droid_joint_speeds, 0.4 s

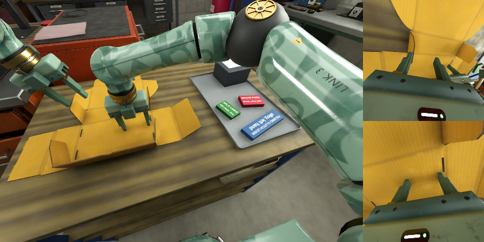R joints 121 -1 -112 76 135 -87 96, 541 48 15, 1 0 -100, 1 -100 0, 70. L joints 112 40 -87 74 140 -104 68, 631 213 96, 1 -32 -95, 1 -95 32, 54. Torso joints 173. Base. Head -16 50. Camera 215 -22 381, 62 -18 -76, -27 -96 0

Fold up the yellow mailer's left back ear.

[0.01, 0.01, 0.00, 0.03, -0.01, 0.01, 0.02, 0.36, -0.31, -0.05, 0.16, 0.08, -0.12, 0.44, -0.17, 0.50, 0.000, 0.000, 0.000, -0.002, 0.00, 0.00]
